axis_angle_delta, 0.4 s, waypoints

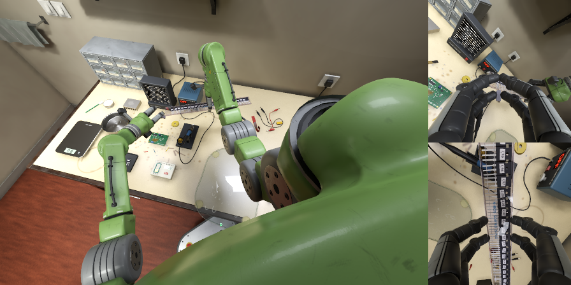R 574 -325 220, 0 0 -100, 93 -37 0, 37, tips 19 -27 146, 18 26 146, -18 27 146, -18 -27 146. L 615 -75 276, 60 -70 -40, -28 -65 71, 0, tips 18 5 146, 18 -8 146, -18 -12 147, -18 9 147. Head -32 60. Camera 90 -36 845, 42 -26 -87, -52 -85 0

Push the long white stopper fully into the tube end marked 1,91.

right position: 0.0 0.0 0.0; rotation: 0.84 0.50 -0.23 0.1; gripper: 2.2; thumb: 0.0 3.6 -1.9; index: 0.0 -4.9 -3.1; middle: 0.0 -5.0 -3.2; ring: 0.0 4.9 -2.9
left position: 10.4 -0.3 1.1; rotation: 0.26 0.44 0.86 1.2; gripper: 0.0; thumb: 0.0 -0.3 -0.1; index: 0.0 0.3 -0.1; middle: 0.0 0.6 -0.2; ring: 0.0 -0.6 -0.2
